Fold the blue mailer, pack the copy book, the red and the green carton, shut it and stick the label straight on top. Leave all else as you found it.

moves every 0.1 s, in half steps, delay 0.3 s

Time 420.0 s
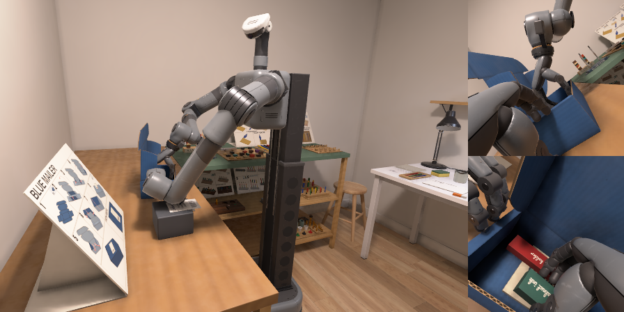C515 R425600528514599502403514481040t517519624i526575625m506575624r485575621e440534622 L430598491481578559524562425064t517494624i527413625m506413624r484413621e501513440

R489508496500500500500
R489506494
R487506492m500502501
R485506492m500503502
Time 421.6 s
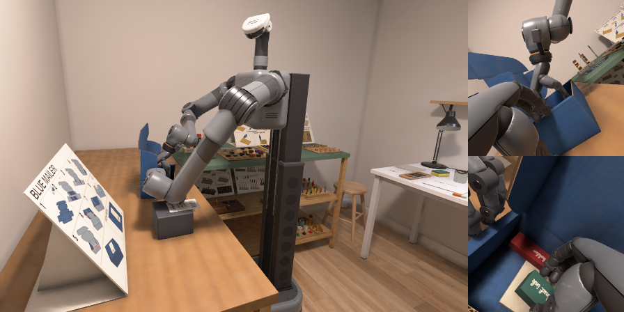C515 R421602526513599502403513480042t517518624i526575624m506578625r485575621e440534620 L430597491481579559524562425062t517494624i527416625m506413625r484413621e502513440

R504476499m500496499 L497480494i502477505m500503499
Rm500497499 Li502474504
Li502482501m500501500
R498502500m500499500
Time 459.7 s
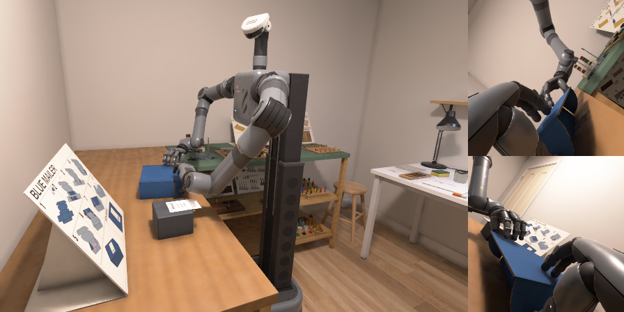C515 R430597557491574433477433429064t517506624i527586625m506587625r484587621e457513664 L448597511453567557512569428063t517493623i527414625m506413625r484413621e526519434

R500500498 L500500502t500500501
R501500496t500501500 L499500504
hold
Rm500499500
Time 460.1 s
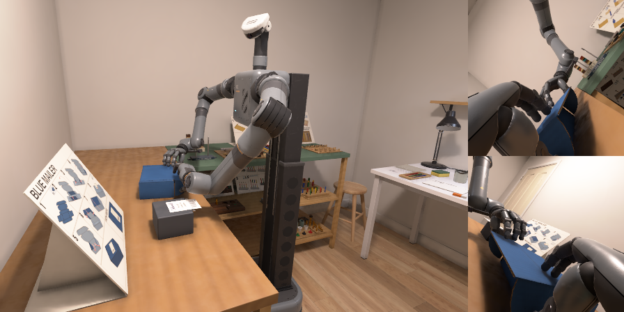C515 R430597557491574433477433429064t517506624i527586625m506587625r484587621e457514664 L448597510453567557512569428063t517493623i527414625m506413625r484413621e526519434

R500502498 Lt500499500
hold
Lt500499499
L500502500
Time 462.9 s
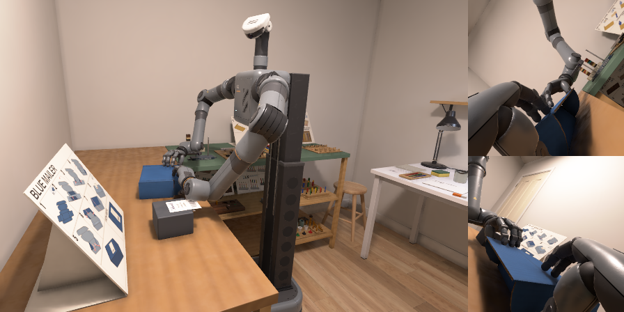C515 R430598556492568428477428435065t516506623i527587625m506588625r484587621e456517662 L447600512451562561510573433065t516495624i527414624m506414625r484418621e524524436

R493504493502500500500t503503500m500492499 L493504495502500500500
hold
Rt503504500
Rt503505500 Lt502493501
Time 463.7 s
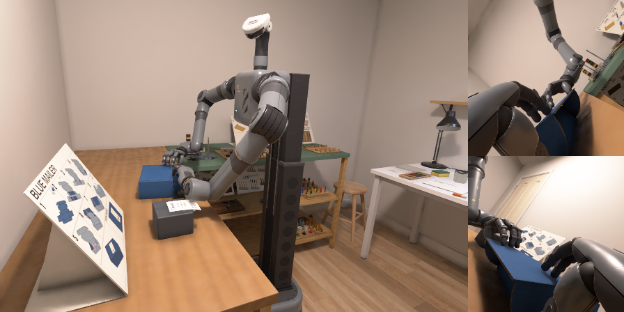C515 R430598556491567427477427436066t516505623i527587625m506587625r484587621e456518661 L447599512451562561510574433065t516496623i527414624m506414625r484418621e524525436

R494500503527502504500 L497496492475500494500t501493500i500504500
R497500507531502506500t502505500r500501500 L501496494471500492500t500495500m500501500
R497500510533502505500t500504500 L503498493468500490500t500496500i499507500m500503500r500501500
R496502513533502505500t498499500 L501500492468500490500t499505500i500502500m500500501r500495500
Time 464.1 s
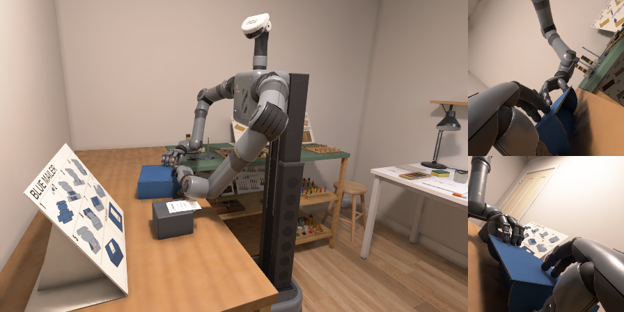C515 R429598556490573432479432430064t519507624i527587625m506587624r484587621e457516663 L446599510452567556511568428063t517492624i527411625m506414625r484418621e524522435

R496506511529500504500t497496500 L501504490475500492500i500503500m500501500
R499504496489500496500 L498506500512500502500t500505500m500501500
Ri500497500m500490500 Li499506500
R504506497487498496500m500492500
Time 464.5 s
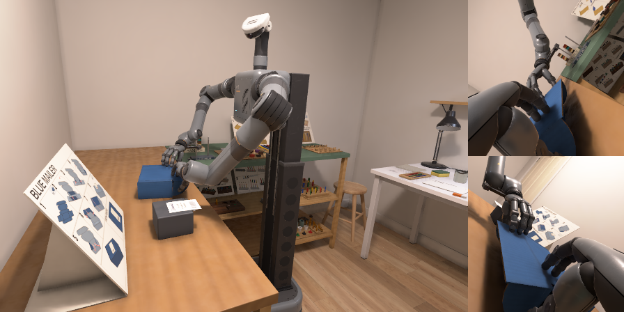C515 R428596558485585449481447417063t519510624i527589625m506589624r484587621e460511666 L447597509456580541514551415063t517490624i528410625m506411625r484416621e525514433

hold
R502506500i500501500 Li500502500
R503506504504500497500i500501500m500495500 L502500500498500500500
R506506511504498497500m500496500 L504498501496498501500
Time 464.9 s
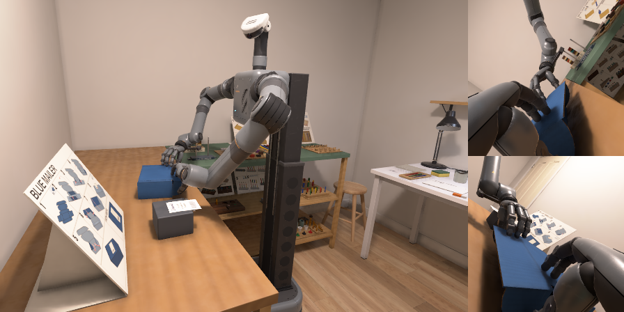C515 R428596557486581442481441422062t517507624i527586625m506585624r484587621e461513666 L446598510455576547513558419063t517493624i527414625m506413625r484413621e525516433

R506506513510498499500m500496500 L506496499490498499500
R502502514523500503500m500496499 L506496497479500495500i500501500
R501502510525500504500 L504498497479500495500
Ri500499500 L502504498
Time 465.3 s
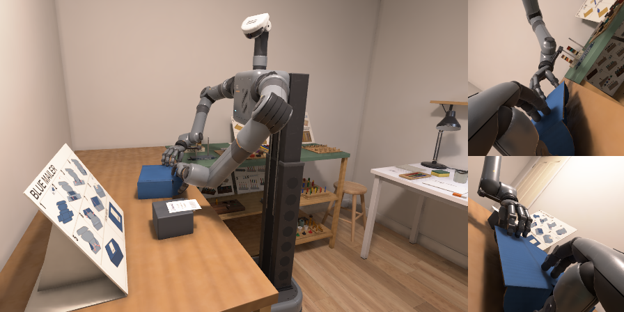C515 R429596558487581443481442421064t517507624i527587625m506587625r484587621e461513667 L447598510455577545514556418063t517493624i527414625m506413625r484413621e526516433

R501508504m500493500 L498506498498500498500i500501500
Rm500493500
Ri500498500m500492500
Li500500501
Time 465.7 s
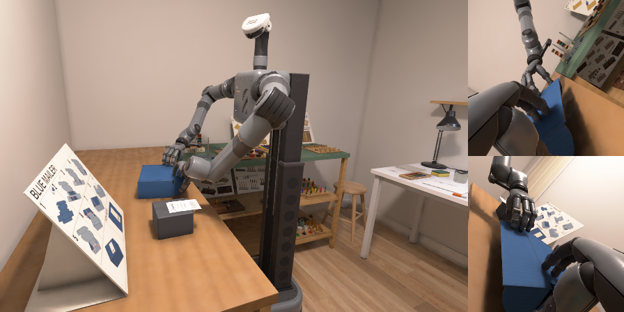C515 R429596559484587453482450415065t517507624i527588625m506588624r484587621e463511668 L448598509456582536515546413064t517493624i527414625m506412625r484413621e527512432

hold
Ri500498500
hold
R501514504i500498500m500491499 Lm500502500
R501518506 Li500500499
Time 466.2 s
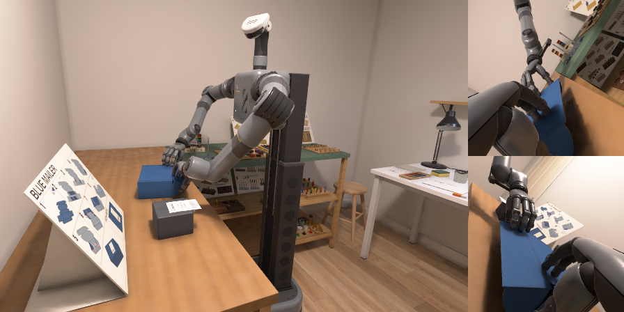C515 R429596559484587453482450415065t517507624i527588625m506588625r484587621e463511669 L448598509457582536515546413064t517493624i527414625m506412625r484413621e526512432

R501522506i500498500
R501524506m500491500
R501526506i500497500
hold
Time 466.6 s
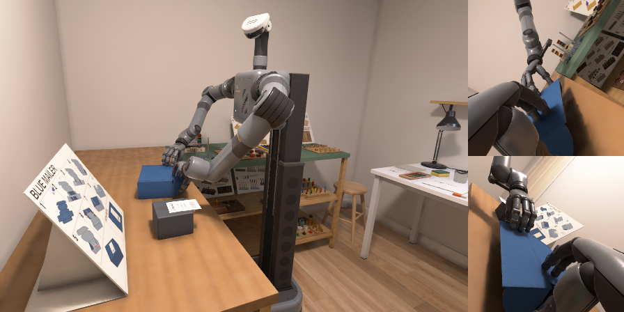C515 R429596559484586452483450415065t517507624i527587625m506588624r484587621e463512668 L448598509457582536515546413064t517493624i527414625m506413625r484413621e526512432

R501528508
Rm500490501
R501526508
hold
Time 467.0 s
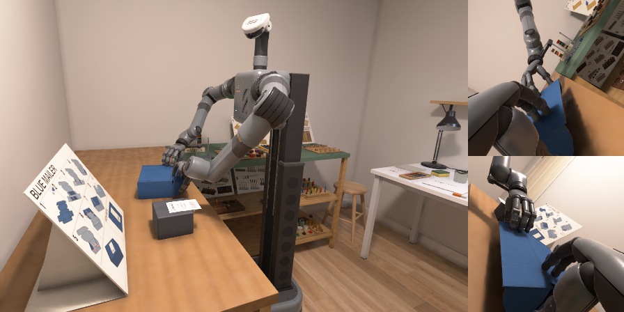C515 R429596559483585451483448416065t517507624i527587624m506588624r484587621e463513668 L448598509456582536515546413063t517493624i527414624m506413625r484413621e526512432

Ri500496501
R501528506m500489501 L498506498498500502500
L498508498497500507500
R501530506m500489501 L498512498497500510500
L495516497496500515500m500501500
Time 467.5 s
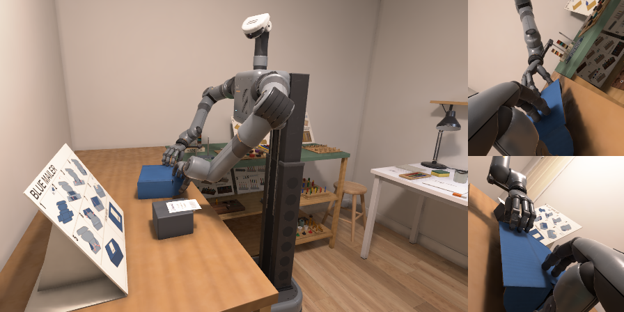C515 R429596559483585450483448416065t517507624i527587625m506588624r484587621e464513669 L448598509456582536515546413063t517493624i527414624m506413625r484413621e526512432

Rm500489501 L493518497494500517500
L493518497492500517500
L493516497494500515500
hold
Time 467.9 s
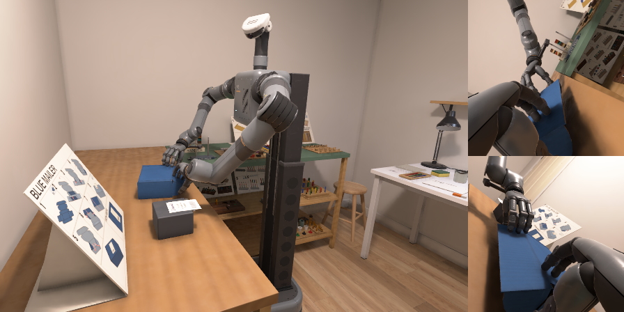C515 R429596559483585450483447417064t517507624i527587625m506588624r484587621e464513668 L448599509448578535511546412064t517493624i527414624m506412624r484413621e529515433

L495510497
Ri500497500 Lm500503501
Rm500489501
L498504498489500496500m500504501
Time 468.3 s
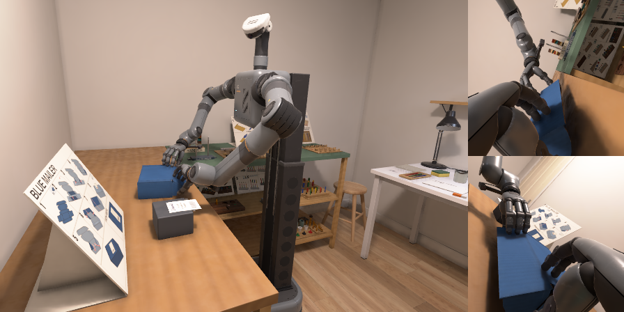C515 R429596559482585450483447417064t517507624i527587625m506587624r484587621e464513668 L447600509441574533506545411064t517493624i527414624m506411624r484413621e532519433

L502496502475500492500
L505488503464500489500
L507484505462498487500m500504500
L510486513469496484500
Ri500497499 L514492528481494481500m500499500
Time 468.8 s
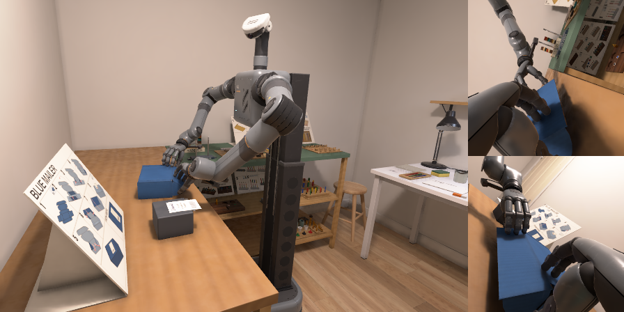C515 R429596559482585450483447417064t517507624i527586625m506587624r484587621e464513668 L448599509443579524507534406064t517493624i527414624m506413625r484413621e532517433

L517500536489490477500
Ri500498500 L518506540495488477500m500497500
L516508542499486476500
L516506542499486476500
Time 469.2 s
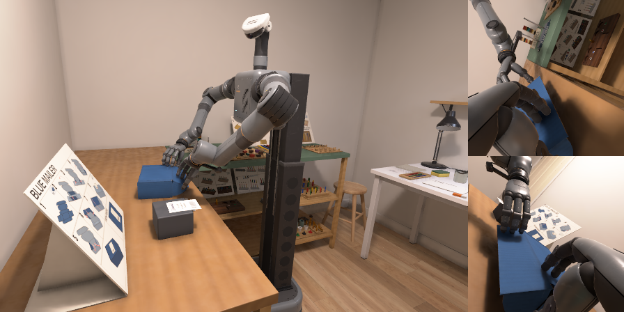C515 R429596559482585450483447417064t517507624i527586624m506587624r484587621e464513669 L451597513453588506513514402062t517493624i527414624m506415625r484413621e529511432

L516506542499488478500
L514510540499488478500
L504512540500490484500
L491512536501496492500
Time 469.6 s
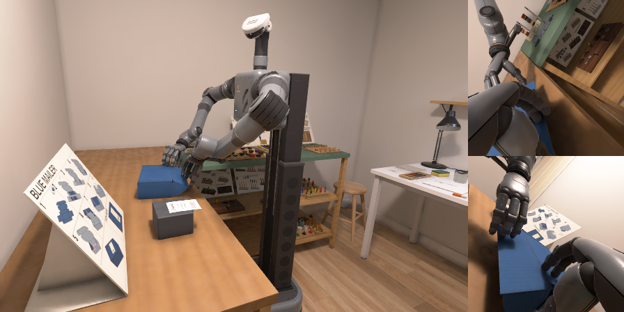C515 R429596559482585450483447417064t517507624i527586625m506587624r484587621e464513669 L456599522469595500525508404064t517494624i527414624m506413625r484413621e523515433

L483514533
Ri500499500 L480516529r500499500
L477518524r500498500
L476520514
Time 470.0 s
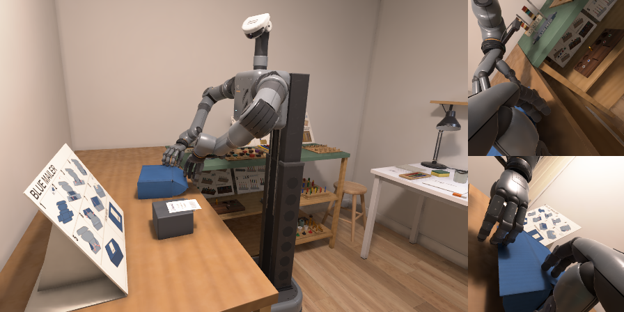C515 R429596559482585450483447417064t517507624i527586625m506587624r484587621e464513668 L457601530478598498531505405064t517494624i527414624m506413625r484414621e517521436

L475520508
L474520500r500496501
L471518494
L471514494r499493501
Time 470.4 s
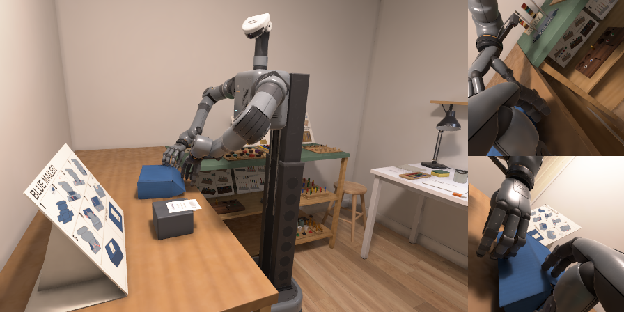C515 R429596559482585450483447417064t517507624i527587625m506588625r484587621e464513668 L453604535478598498531505405064t517494624i527414624m506413625r484416620e512526440

L473512494r499492501
Ri500499501m500488501 L475510494r499491500
L477506493r499490500
L477504493r499490500
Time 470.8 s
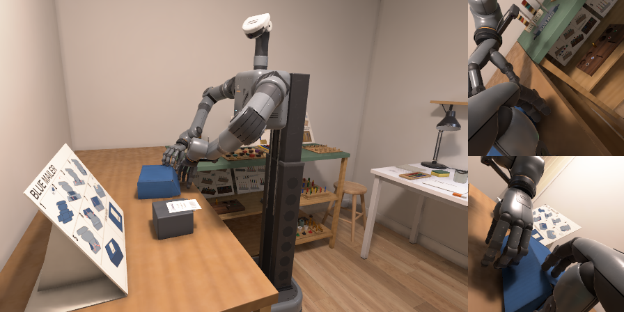C515 R429596559482585450483447417064t517507624i527587624m506588625r484587621e464513668 L449607535478598498530505405064t517494624i527414624m506413625r484417621e509527442

L479504495
Rm500488500 L485502496r499491500
Lr499491500
Ri500499499
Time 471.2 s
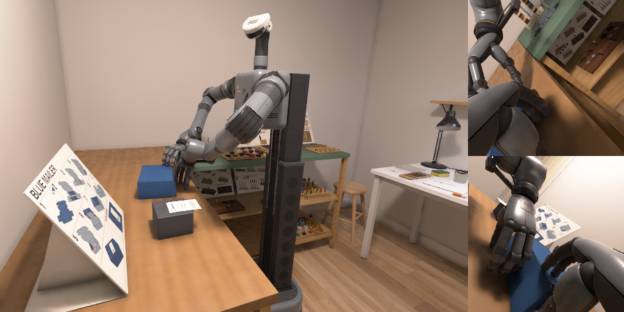C515 R429596559482585450483447417064t517507624i527587625m506588625r484587621e464513669 L446608534478598498530505405064t517494624i527414624m506413625r484414621e507527442

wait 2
L488500498r499492499
hold
L488500498
L488500498500498500500
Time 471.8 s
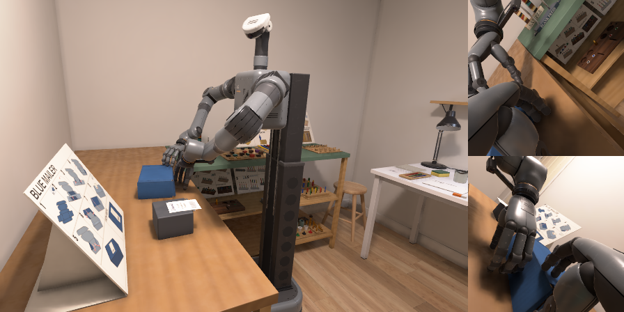C515 R429596559482585450483447417064t517507624i527587624m506587625r484587621e464513668 L446608534478598498530505405064t517494624i527414624m506413625r484413621e506526442

L488500498
L488500498
Ri500499500 Lr499493500
Ri500499501
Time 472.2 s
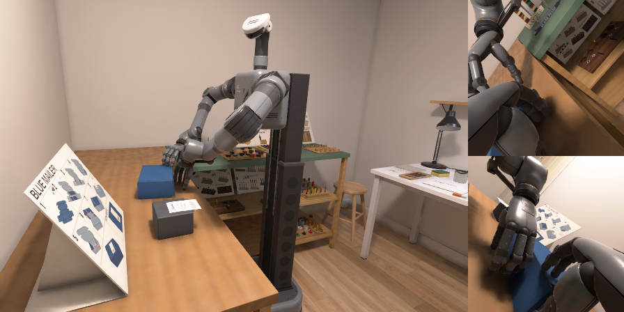C515 R429596558482585450483447417064t517507624i527587624m506587624r484587621e464513668 L446608534479598498531504405064t517494624i527414624m506413625r484412621e506526443

Lr499494500
hold
L487500496
L485500496
Ri500499500 L483500496
L483500496
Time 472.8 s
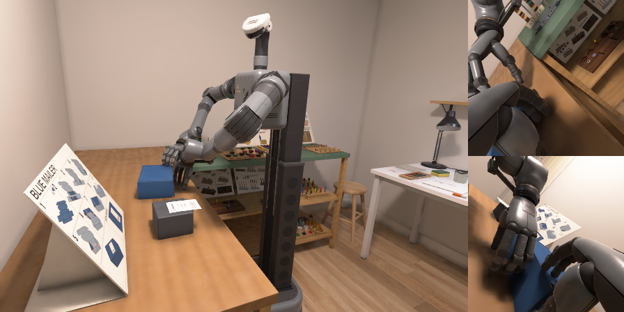C515 R429596559482585450483447417064t517507624i527587625m506587625r484587621e464513668 L445608534479598498531504405064t517494624i527414624m506413625r484412621e506526443

L485500496
L487500496
L487500496
L485500496r499494500
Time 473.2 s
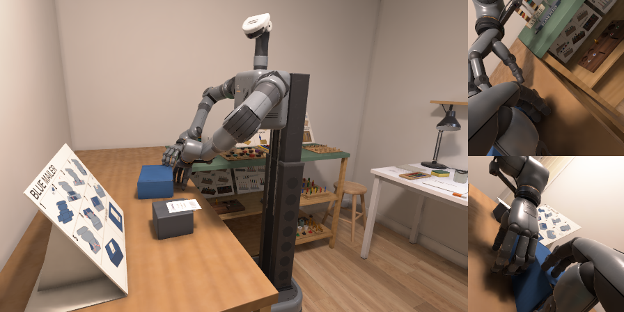C515 R429596559482585450483447417064t517507624i527587625m506587625r484587621e464513668 L444608533479598498531504405064t517494624i527414624m506413625r484412621e505526443

L485500496
Rm500487500
L485500494r499494500
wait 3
Re510520503
Re519528505
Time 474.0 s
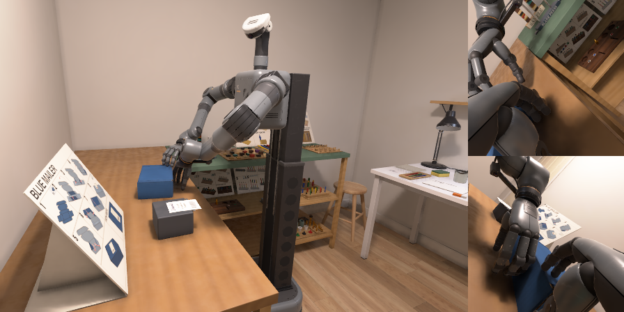C515 R429596559482585450483447417064t517507624i527587625m506588625r484587621e464513668 L444608533479598498530505405064t517494624i527414624m506413625r484413621e504525443

Ri500499499e523530507
R503530506509496493500m500487499e523532505 L487500496
R512522498513492494500e544554508 L500498498
R507512503522494497500i500499500e574574509 L516496502
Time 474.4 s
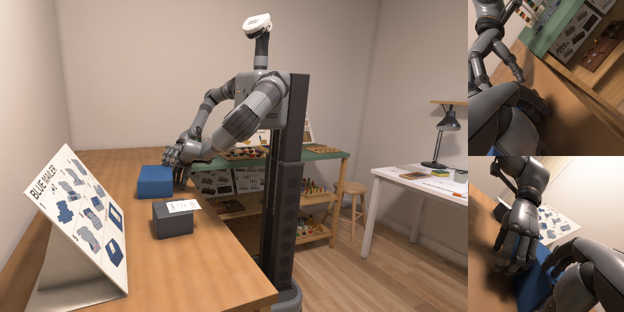C515 R429596558482585450483448417064t517507624i527587625m506587625r484587621e466516669 L444608533479598498530505405064t517494624i527414624m506413625r484413621e504525443

R498504512528502500500m500488500e580574508 L536486501r500496500
R496496517529504502500i500501501e555550502 L549472493r500502500
R481478509528500500500e513524494 L543450474r500505500
R465460497528498496500e474504486 L532430455
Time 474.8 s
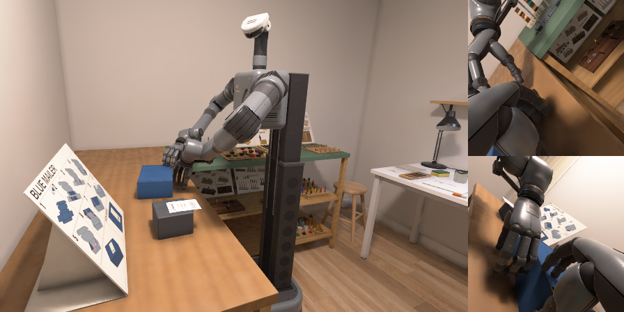C515 R429595558484588456485453413063t517507624i527586624m506587624r484587621e475525671 L446608533479598498531505405064t517494624i527414624m506413625r483407621e506526442

R441446486523494493500m500498500e432480478 L526420444r500503500
R428440478518492487500m500509501e408466467 L526420442
R422436475516490484500m500511501e407468457 L519444461
R424434475514490482500m500509500 L508478485
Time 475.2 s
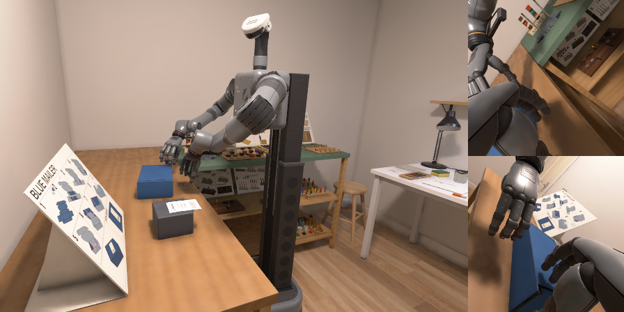C515 R425589559485595473485471406058t517507624i527587625m506575624r484587621e479531671 L455595527478598498531505405064t517494624i527414624m506413625r484412621e515518436

R449454483508492487500
R479482493
hold
hold
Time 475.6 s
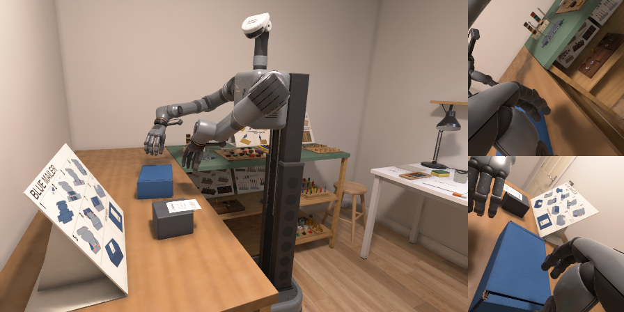C515 R409576554497599483489483402063t517507624i527587625m506586625r484587621e461525662 L458586520478598498531505405064t517494624i527414624m506413625r484413621e522503432

hold
hold
hold
R502500500 L498500498
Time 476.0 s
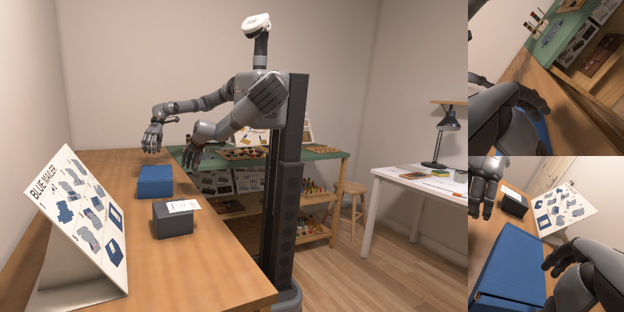C515 R408575554499599484490483402064t517507624i527587625m506587625r484587621e458524660 L458586520479598498531505405064t517494624i527414624m506413625r484413621e522503432

R504498501 L500500498
hold
hold
hold
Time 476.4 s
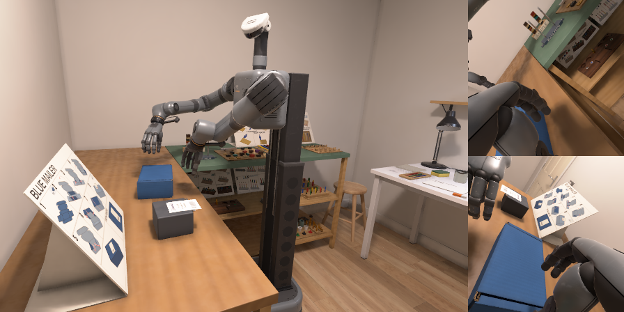C515 R408575554499599484490484402064t517507624i527587625m506587625r484587621e458524660 L457586520479598498531505405064t517494624i527414624m506413625r484413621e522503432

B498500503
B488500515
B474499534
R508496499 B461498551
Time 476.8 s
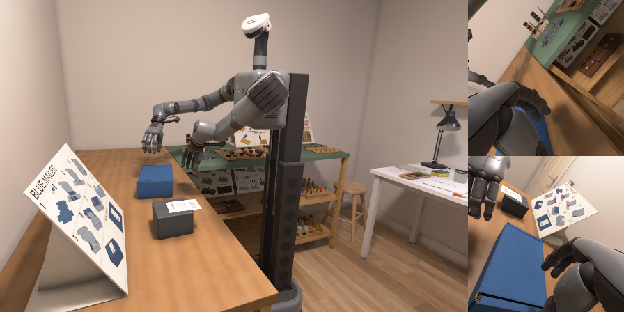C515 R408575554499599483490483402064t517507624i527587625m506587625r484587621e458524660 L458586520479598498531505405064t517494624i527414624m506413625r484413621e522503432

L514496500 B455497559
R512494498 L512496498 B455498555
B462498545
L492502503 B476499528
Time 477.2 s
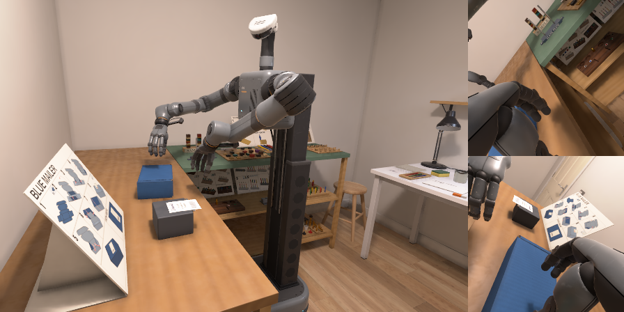C515 R421576544501599483500483401064t517507624i527587625m506587625r484587621e459524656 L474586515480598495541504409064t517494624i527414624m506413625r484413621e542503434

R488506502 B491500510
R488506500 L488504500
hold
hold
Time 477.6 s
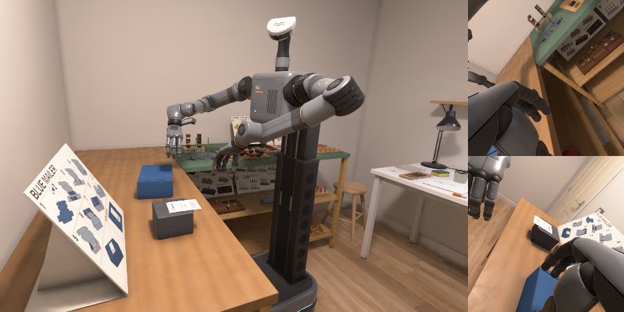C515 R439574535502599484513483402064t517507624i527587625m506587625r484587621e461524649 L495586513479598493552505415064t517494624i527414624m506413625r484413621e576503441

hold
hold
hold
hold
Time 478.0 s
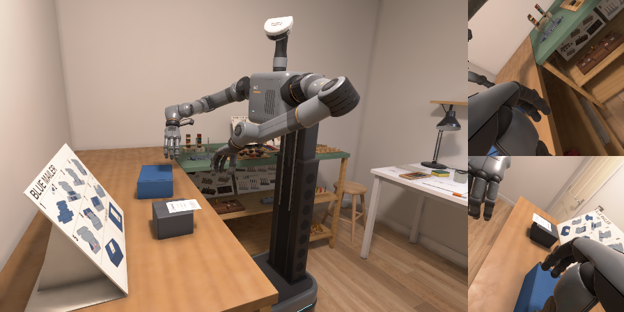C515 R437575536503599484512483402064t517507624i527587625m506587625r484587621e462524650 L492586513480598493552505414064t517494624i527414624m506413625r484413621e575503441

hold
hold
Li500499500
Lt500503500i500495501m500498500r500503499
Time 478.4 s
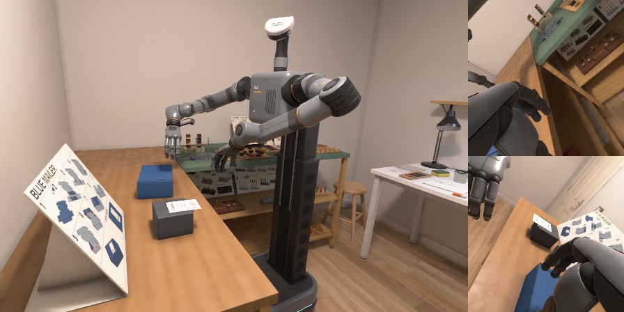C515 R437575536503599484512483402064t517507624i527587625m506587625r484587621e462524650 L492586513480598493552505414064t517494624i527414624m506413625r484413621e575503441

Lt500509500i501492501m500493500r502522493
Lt500515499i501485500m500486500r503538477
Lt500516498i501486499m500483500r503541455
Li501492499r501524457
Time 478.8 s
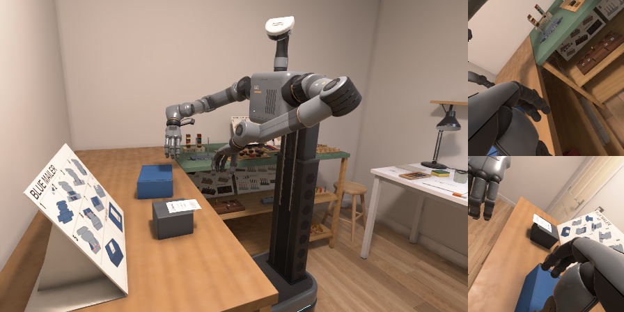C515 R437575536502599484512483402064t517507624i527587625m506587625r484587621e462524650 L493586513480598493552505415067t517495624i527410625m506412625r484415621e575503441

Li500496499r500509473
hold
Lm500499500r500501495
Lr500500496
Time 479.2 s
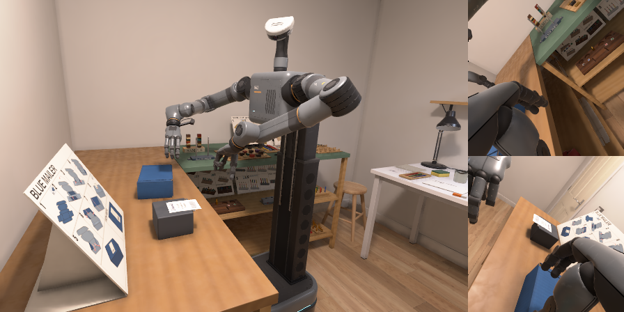C515 R437575536503599484512483402064t517507624i527587625m506587625r484587621e462524650 L493586513480598493552505415096t517512622i529396624m506394625r487459575e575503441

hold
hold
hold
R498496555500510500500 L492496459507472505500t500491502i500503501m500503500
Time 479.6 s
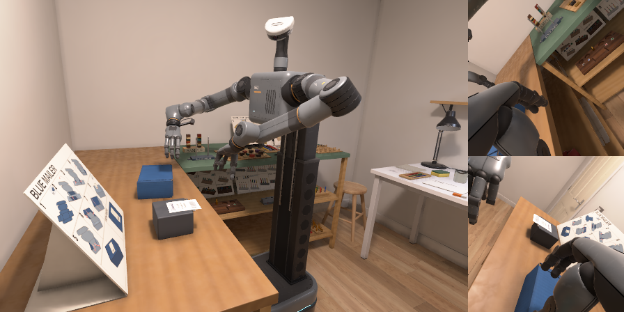C515 R437575536503599484512483402064t517507624i527587625m506587625r484587621e462524650 L493586513480598493552505415096t517513622i529395624m506393625r487460567e575503441

R494492608500520500500 L484490417514444512500t500485502i499509501m500509500
R495488634500522500500 L486488403514434514500t500483501i499511500m500511499
R499488632500522500500 L488490407514436514500t500488500i499510500m500511500
R497492606500518500500 L486494419512448512500t500490500i499509500m500512500
R495496578500514500500 L486496435510460511500t500488500i499512500m500512500
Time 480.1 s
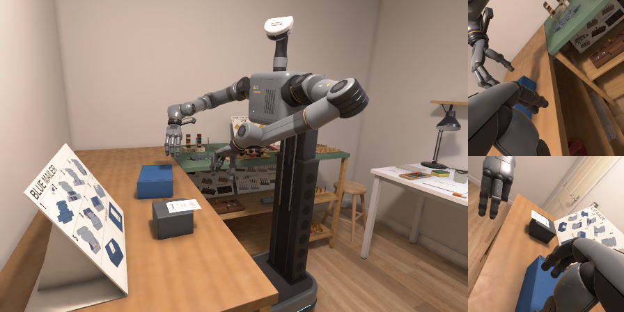C515 R436575546501599483505483402064t517507624i527587625m506587625r484587621e467518659 L490585504478597494567511427091t517505624i529399625m506397625r487460567e584504442

R493496564502510500500 L486496445507466509500m500512500
R495498563502510500500 L491496451507466507500t500494500i499509500m500512500
R500496557500508498500 L494496456505470507500t500497500i499506500m500511500
R501496548500508498500e503414467 L495496464505474505500t500498500i500505500m500505500
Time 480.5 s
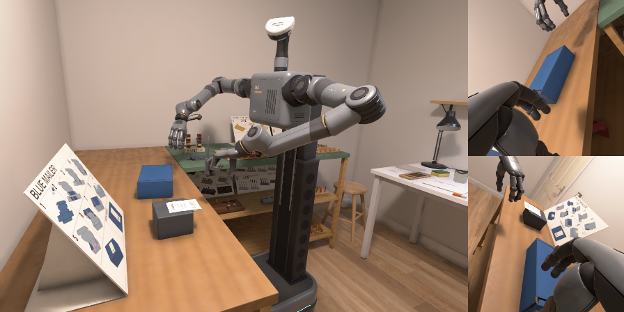C515 R435572569498598482491482402064t517507624i527587625m506587625r484587621e478494671 L488583488472596493588523459060t517490624i527413625m506412625r487460567e597509446

R496494545502508500500 L493498465505476505500t500498500i499505500m500504500
R493492546502508500500 L491498465505478505500t500497500
R497494549500508500500 L493496467505478505500
R499494551500508500500 L492494461505472505500t500499500
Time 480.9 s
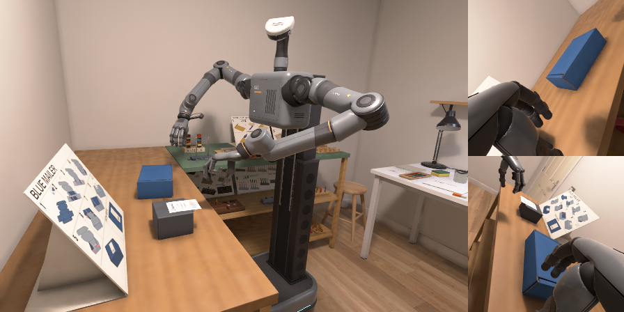C515 R435572581497598483484482403064t517507624i527587625m506587625r484587621e480472666 L486582478470595492594528481043t517483624i526423625m506425625r487460567e602514449

R500496553500510498500 L490494443507460509500t500498500
R500498553500510498500 L486492429512450510500
R499498535 L486494433512454510500t500499500
L488494445507462509500
